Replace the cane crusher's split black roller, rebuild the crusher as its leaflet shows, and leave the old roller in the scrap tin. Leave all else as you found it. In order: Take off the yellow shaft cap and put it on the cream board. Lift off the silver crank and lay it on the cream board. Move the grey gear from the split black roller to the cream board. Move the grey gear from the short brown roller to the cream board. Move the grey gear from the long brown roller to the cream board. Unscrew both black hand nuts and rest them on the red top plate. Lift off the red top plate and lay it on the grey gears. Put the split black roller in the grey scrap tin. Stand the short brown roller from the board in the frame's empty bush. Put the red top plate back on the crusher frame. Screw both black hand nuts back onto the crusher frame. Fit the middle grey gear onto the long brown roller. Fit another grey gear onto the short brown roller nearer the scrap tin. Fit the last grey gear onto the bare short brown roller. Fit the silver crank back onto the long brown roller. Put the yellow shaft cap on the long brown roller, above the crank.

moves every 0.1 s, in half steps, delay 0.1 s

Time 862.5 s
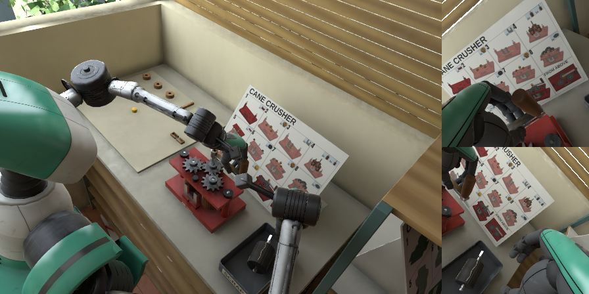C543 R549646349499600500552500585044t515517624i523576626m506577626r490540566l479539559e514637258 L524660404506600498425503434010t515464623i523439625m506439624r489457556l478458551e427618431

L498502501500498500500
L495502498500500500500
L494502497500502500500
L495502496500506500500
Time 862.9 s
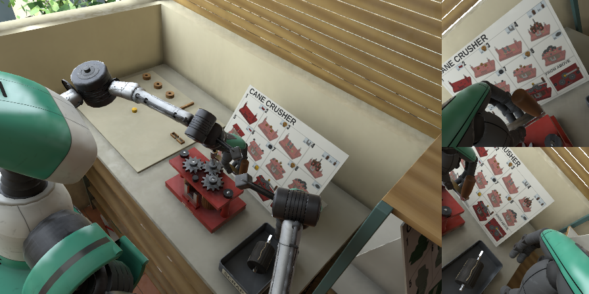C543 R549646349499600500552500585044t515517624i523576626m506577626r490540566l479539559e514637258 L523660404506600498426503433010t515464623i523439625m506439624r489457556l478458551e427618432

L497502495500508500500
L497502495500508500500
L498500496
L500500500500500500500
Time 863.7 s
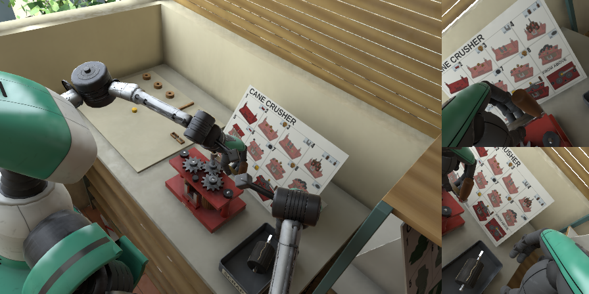C543 R549646349499600500552500585044t515517624i523576626m506577626r490540566l479539559e514637258 L523662404505600498424503435010t515464623i523439625m506439624r489457556l478458551e427619432

hold
hold
L500500500
L500504500
L501504502500496500500
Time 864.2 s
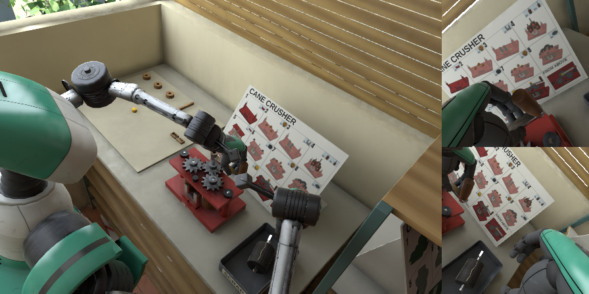C543 R549646349499600500552500585044t515517624i523576626m506577626r490540566l479539559e514637258 L523662404505600498424503435010t516464623i523439625m506439624r489457556l478458551e427619432

L502502504500494500500
L502500504500494500500
L499502503
L497502499500500500500
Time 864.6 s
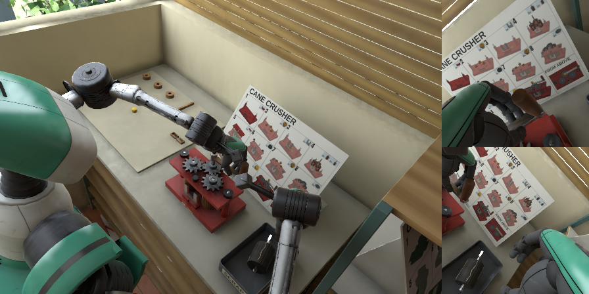C543 R549646349499600500552500585044t515517624i523576626m506577626r490540566l479539559e514637258 L524663405505600498426502432010t516464623i523439625m506439624r489457556l478458551e428619432

L494502497500504500500
L494500494500506500500
L494500494500508500500
L497500495500508500500
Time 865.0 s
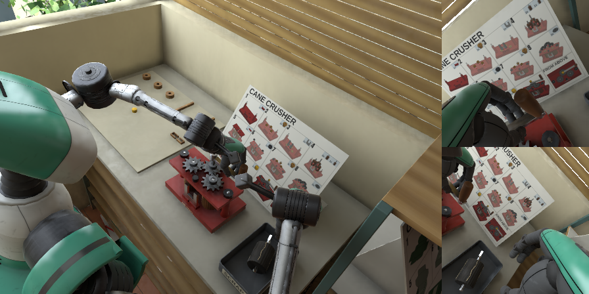C543 R549646349499600500552500585044t515517624i523576626m506577626r490540566l479539559e514637258 L523663404505600498424503435010t516464623i523439625m506439624r489457556l478458551e427620432

L498502496
L500502500499500498500
L502502504499494498500
Le501494497
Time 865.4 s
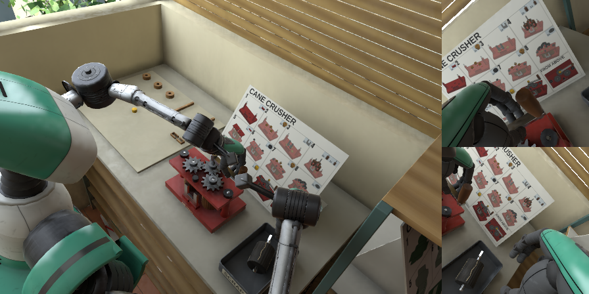C543 R549646349499600500552500585044t515517624i523576626m506577626r490540566l479539559e514637258 L523664404506600498423503436010t516464623i523439625m506439624r489457556l478458551e427620433

hold
hold
hold
hold
L500494500496500497500
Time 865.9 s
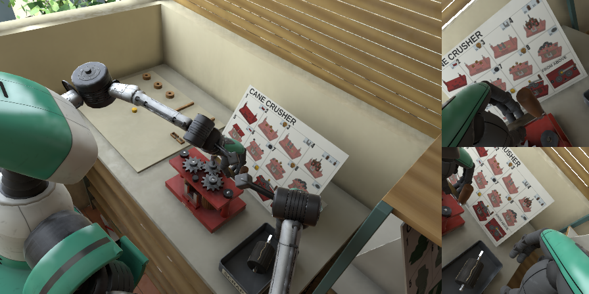C543 R549646349499600500552500585044t515517624i523576626m506577626r490540566l479539559e514638259 L523664404506600498424503435010t516464623i523439625m506439624r489457556l478458551e427620433

L500492500492500493500
L498490501490498490500
L498490501491498491500
L502494504494496494500
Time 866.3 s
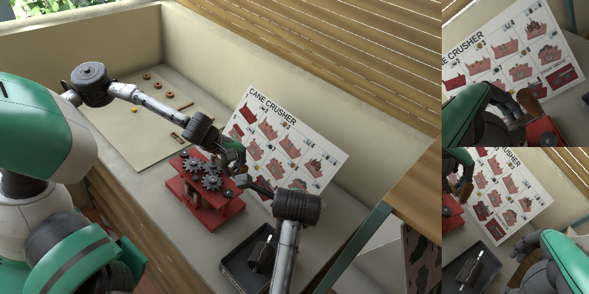C543 R549646349499600500552500585044t515517624i523576626m506577626r490540566l479539559e514638259 L523663404510599493425503434010t516464623i523439625m506439624r489457556l478458551e425620434

L503500505496494497500
L501502506500494500500
L499502503500496500500
L496502500500500500500
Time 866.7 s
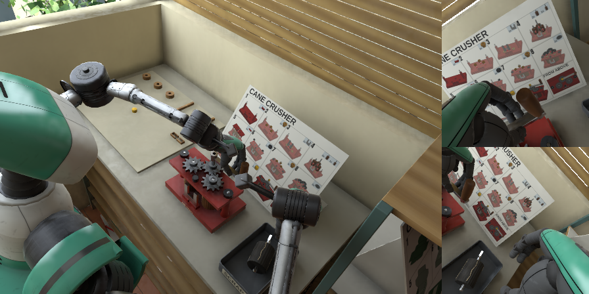C543 R549646349499600500552500585044t515517624i523576626m506577626r490540566l479539559e514638259 L524663405512599491427503432010t516465623i523439625m506439624r489457556l478458551e425621435

L494502497500504500500
L494500494500508500500
L496500493500510500500
L498502496500504500500
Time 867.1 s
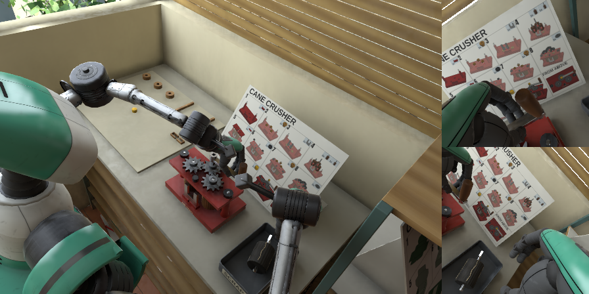C543 R549646349499600500552500585044t515517624i523576626m506577626r490540566l479539559e514638259 L523664404512599491425503433010t516464623i523439625m506439624r489457556l478458551e424621436

L500502500
L501500502500498500500
hold
hold
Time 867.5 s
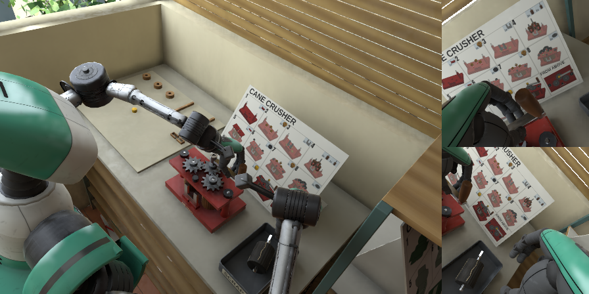C543 R549646349499600500552500585044t515517624i523576626m506577626r490540566l479539559e514638259 L523664404512599491424503435010t516465623i523439625m506439624r489457556l478458551e424622436

hold
L501502497504500503500
L503504496507498505500
L503504501
L504502503503494501500
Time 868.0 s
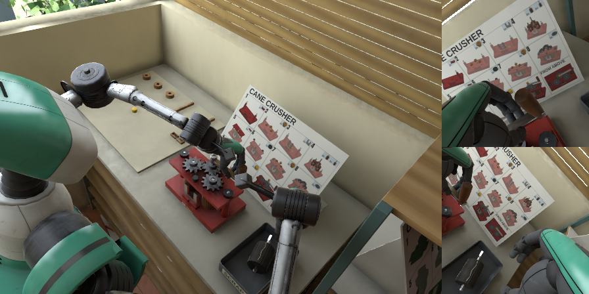C543 R549646349499600500552500585044t515517624i523576626m506577626r490540566l479539559e514638259 L523665404510599493425503434010t516465623i523439625m506439624r489457556l478458551e425622435

L500502504
L499502503
L496502500
L495502496500504500500
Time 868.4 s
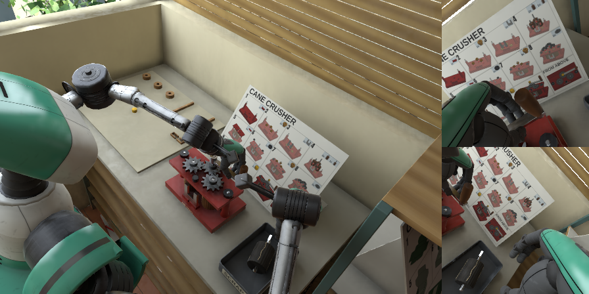C543 R549646349499600500552500585044t515517624i523576626m506577626r490540566l479539559e514638259 L524666405510599494426504432010t516465623i523439625m506439624r489457556l478458551e426622434

L495502496500506500500
L497502495498506501500
L499502498
L500502500500500500500
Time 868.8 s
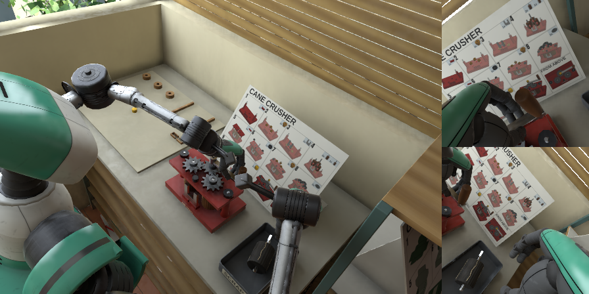C543 R549646349499600500552500585044t515517624i523576626m506577626r490540566l479539559e514638259 L523667404509599494424503435010t516465623i523439625m506439624r489457556l478458551e425623435

hold
hold
L500498500
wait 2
Li499510496m500510496
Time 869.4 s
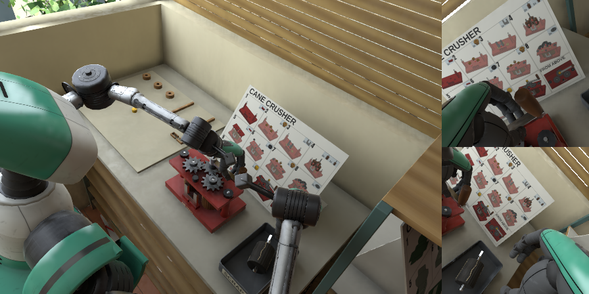C543 R549646349499600500552500585044t515517624i523576626m506577626r490540566l479539559e514638259 L523667404509599494424503435010t516465623i523439625m506439624r489457556l478458551e425623435

L499500498500498500500e501494497
L501502502500496500500e503496496
L504502503500494500500e503498496
L502502504e504496495
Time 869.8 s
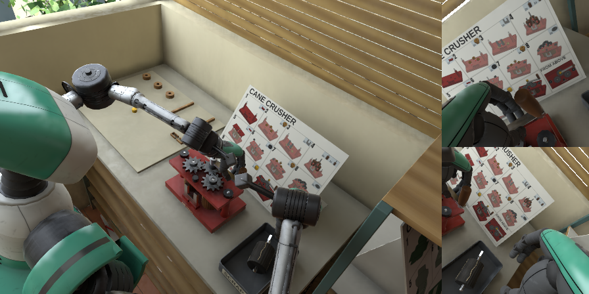C543 R549646349499600500552500585044t515517624i523576626m506577626r490540566l479539559e514638259 L524668404509599494425503433010t516465623i524439625m507439624r489457556l478458551e426622434

L499502503e500500500
L496500500e498498501
L495502498500504500500e497502504
L496502497
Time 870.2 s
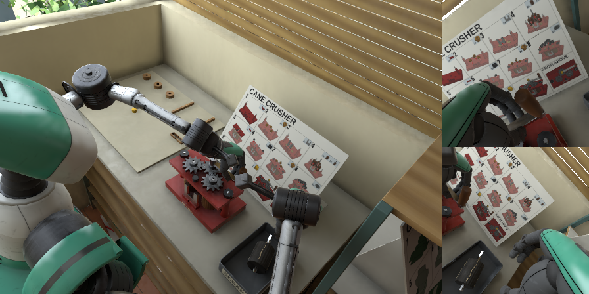C543 R549646349499600500552500585044t515517624i523576626m506577626r490540566l479539559e514638259 L523668405509599494426503432010t516465623i524439625m507439624r489457556l478458551e426622434

L499502498500504500500
hold
L499498498
hold
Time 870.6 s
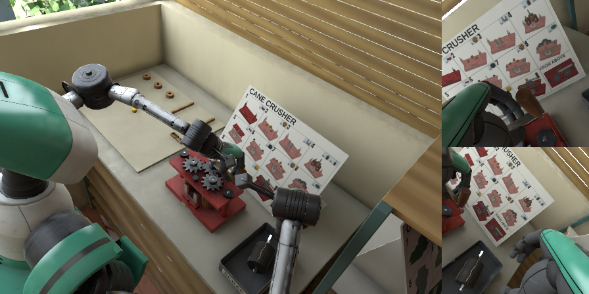C543 R549646349499600500552500585044t515517624i523576626m506577626r490540566l479539559e514638259 L523669404509599494425503434010t516465623i524439625m507439624r489457556l478458551e426622435

hold
hold
L500500500t501490497i499505499m499506498
Lt499500500i500501500m500501500
Lt500501500i500499500m500499500
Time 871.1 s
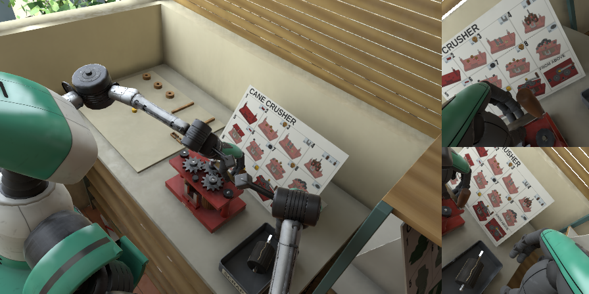C543 R549646349499600500552500585044t515517624i523576626m506577626r490540566l479539559e514638259 L523669404509599494425503434011t516465624i523438625m507439625r489457556l478458551e426622435

Lt500501500i500498500m500498500
Lt500501500i500497500m500498500
Lt500502500i500497500m500497500
Lt500509500i500493500m500492500r500500503l501502502
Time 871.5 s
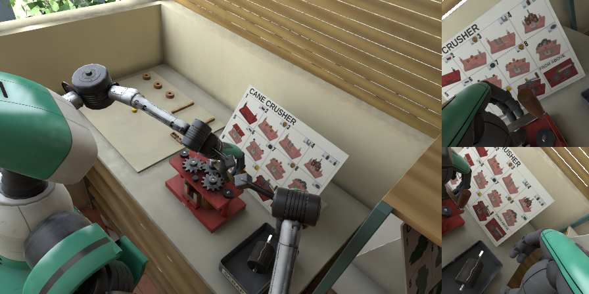C543 R549646349499600500552500585044t515517624i523576626m506577626r490540566l479539559e514638259 L523669404509599494425503434016t516467624i524436625m507436625r489457556l478458551e426622435

Lt500509500m500493500r500501504l501502503
Lt500507500r500502507l500502505
Ll500501504
Lt500502500r500500503
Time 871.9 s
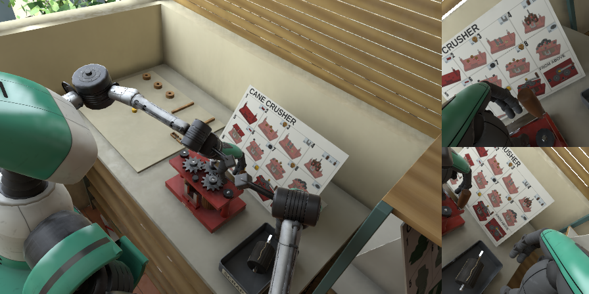C543 R549646349499600500552500585044t515517624i523576626m506577626r490540566l479539559e514638259 L523669404509599494425503434032t516476624i524429625m507429625r490459562l478461555e426622435

Lr500500502l501500502
Lr500500502
Ll501500502
L500492500r500500502
L500480500l500500501
L500468500
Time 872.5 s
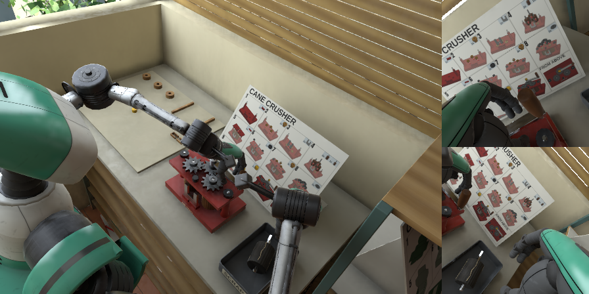C543 R549646349499600500552500585044t515517624i523576626m506577626r490540566l479539559e514638259 L523669404509599494425503434033t515477624i524429625m507429625r490459565l479461559e426622435

L500458500
L500464500
L499478498
hold
